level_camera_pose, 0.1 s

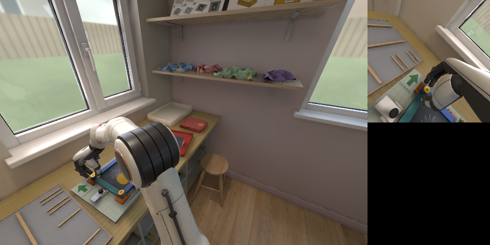R -467 586 504, 1 100 1, -97 1 24, 37, tips 21 37 176, 33 95 178, 9 96 178, -14 57 94, -30 55 85. Base. Camera 1452, 0 49 87, 100 0 0
R383646376501600501403501524037t500500500i500500500m500500500r500500500l500500500 B500500500

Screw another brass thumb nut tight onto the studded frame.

R383647376500600500400500500037t500499500l500501499
